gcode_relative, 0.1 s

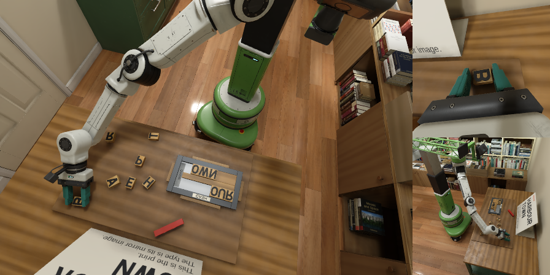R 1007 -253 42, 72 32 -61, 41 -91 0, 49. Base. Camera 862 155 794, -38 -16 -91, -49 87 6

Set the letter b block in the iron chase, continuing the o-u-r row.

G91 G1 X0.0 Y0.0 Z0.0 A0.0 B0.0 C0.0 S9.1
